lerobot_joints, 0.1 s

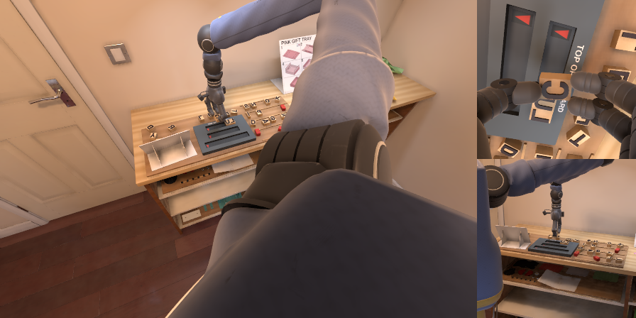R joints -35 106 14 106 -64 5 141, 586 -681 81, 2 0 -100, 89 -45 2, 28, tips 0 -27 159, 15 23 160, -15 23 160. Torso joints 737. Base. Head -59 51. Camera 94 -75 707, 32 -53 -78, -86 -52 0
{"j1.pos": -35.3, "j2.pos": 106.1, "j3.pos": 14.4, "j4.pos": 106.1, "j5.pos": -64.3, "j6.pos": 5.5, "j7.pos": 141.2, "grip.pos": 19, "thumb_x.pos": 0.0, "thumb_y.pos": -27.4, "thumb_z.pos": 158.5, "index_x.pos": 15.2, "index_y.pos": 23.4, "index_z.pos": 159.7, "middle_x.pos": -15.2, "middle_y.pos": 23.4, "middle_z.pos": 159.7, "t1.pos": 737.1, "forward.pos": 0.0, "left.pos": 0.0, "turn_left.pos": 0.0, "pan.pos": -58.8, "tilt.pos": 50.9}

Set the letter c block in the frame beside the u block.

{"j1.pos": -35.6, "j2.pos": 104.5, "j3.pos": 14.3, "j4.pos": 105.9, "j5.pos": -65.1, "j6.pos": 4.6, "j7.pos": 150.0, "grip.pos": 9, "thumb_x.pos": 0.0, "thumb_y.pos": -24.7, "thumb_z.pos": 157.3, "index_x.pos": 15.2, "index_y.pos": 21.1, "index_z.pos": 158.9, "middle_x.pos": -15.2, "middle_y.pos": 21.0, "middle_z.pos": 158.9, "t1.pos": 737.1, "forward.pos": 0.1, "left.pos": 0.0, "turn_left.pos": 0.0, "pan.pos": -58.7, "tilt.pos": 50.9}
